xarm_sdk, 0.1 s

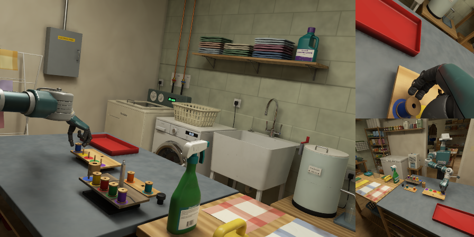R 641 164 69, 0 -1 -100, 96 -27 1, 36, tips 15 22 124, 24 72 125, 7 73 125, -10 42 59, -22 40 53. Base. Camera -45 -1072 454, 72 68 -15, 69 -71 15
arm.set_servo_cartesian([640.7, 163.7, 69.1, 179.7, 0.2, 74.6])
arm.set_gripper_position(320)
arm.move_thumb(15.1, 21.5, 124.2)
arm.move_index(23.8, 72.5, 125.2)
arm.move_middle(6.8, 72.8, 125.3)
arm.move_ring(-10.2, 41.5, 58.6)
arm.move_little(-22.0, 40.1, 52.6)
base.move(0.0, 0.0, 0.0)

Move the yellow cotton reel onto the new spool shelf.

arm.set_servo_cartesian([640.8, 163.6, 69.3, 179.7, 0.3, 74.6])
arm.set_gripper_position(349)
arm.move_thumb(15.2, 20.0, 124.2)
arm.move_index(23.7, 73.9, 125.1)
arm.move_middle(6.8, 73.9, 125.3)
arm.move_ring(-10.4, 40.8, 62.2)
arm.move_little(-21.1, 39.3, 56.5)
base.move(0.1, 0.0, 0.0)
